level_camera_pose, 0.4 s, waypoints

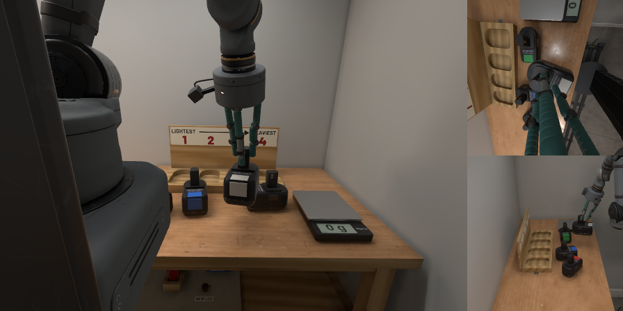R 27 151 500, 9 94 32, 76 15 -64, 32. Base. Camera 363, 1 30 95, 100 -2 0
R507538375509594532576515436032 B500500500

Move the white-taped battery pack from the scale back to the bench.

R500557373508594532576515437000
